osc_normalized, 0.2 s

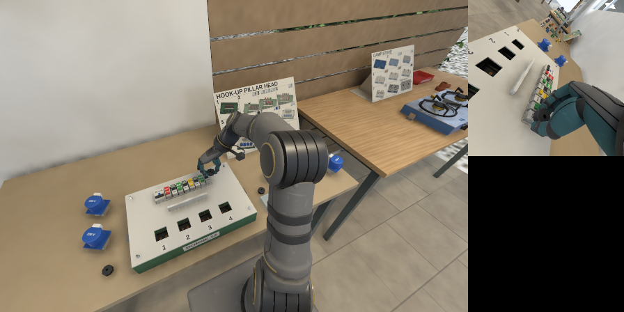R 471 3 121, 0 -1 -100, 24 97 -1, 20, tips 13 22 104, 18 54 105, 3 54 106. Base. Camera 13 124 663, 65 -30 -70, -43 -90 0

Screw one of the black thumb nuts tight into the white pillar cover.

[0.055, 0.294, 0.002, 0.008, -0.004, 0.111, 0.89, 0.000, 0.000, 0.000, 0.000, 0.000, 0.000, 0.000, 0.000, 0.000, 0.000, 0.000, 0.000]
